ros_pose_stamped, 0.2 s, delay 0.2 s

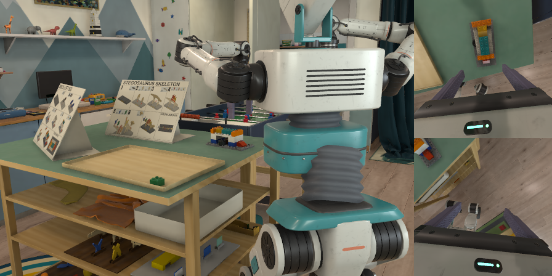R 369 -218 232, 0 0 -100, -2 -100 0, 128. L 522 79 149, 1 0 -100, 62 -79 0, 114. Base. Camera -982 537 394, 96 -20 -22, -21 -98 -2
right_pose: {position: {x: 0.3692, y: -0.2183, z: 0.2323}, orientation: {x: -1.000, y: 0.011, z: -0.001, w: 0.001}}
right_gripper: {position: 0.1280}
left_pose: {position: {x: 0.5219, y: 0.0786, z: 0.1490}, orientation: {x: 0.946, y: 0.325, z: 0.003, w: 0.001}}
left_gripper: {position: 0.1142}
base: {forward: 0.0000, left: 0.0000, turn_left: 0.000}

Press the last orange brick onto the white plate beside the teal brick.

right_pose: {position: {x: 0.3693, y: -0.2183, z: 0.2322}, orientation: {x: -1.000, y: 0.011, z: -0.002, w: 0.001}}
left_pose: {position: {x: 0.4876, y: 0.0737, z: 0.1764}, orientation: {x: 0.946, y: 0.325, z: 0.001, w: 0.000}}
left_gripper: {position: 0.1280}
base: {forward: 0.0001, left: 0.0000, turn_left: 0.000}
